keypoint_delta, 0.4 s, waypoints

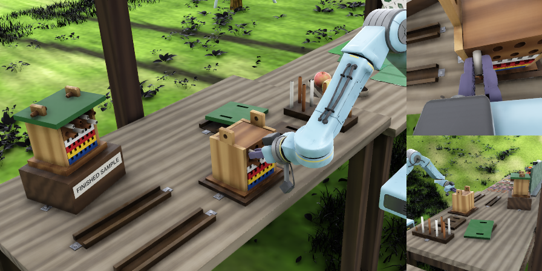R 85 635 1065, -64 44 63, 70 0 72, 11. Base. Camera 771, -4 47 88, 100 8 0

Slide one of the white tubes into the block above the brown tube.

R500500500490500489511500511 B500500500
